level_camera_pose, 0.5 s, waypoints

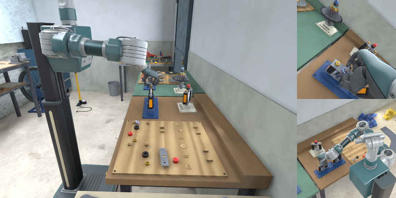R 21 336 1017, -1 100 8, 99 0 14, 10, tips 18 29 107, 18 63 108, 7 45 62, -10 43 56, -22 42 51. Base. Camera 440, 0 38 92, 100 -1 0
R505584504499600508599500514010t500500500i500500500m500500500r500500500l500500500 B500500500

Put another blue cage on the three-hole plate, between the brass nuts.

R505584504499600509599500514011t500499500i500501500m500499501l501500500
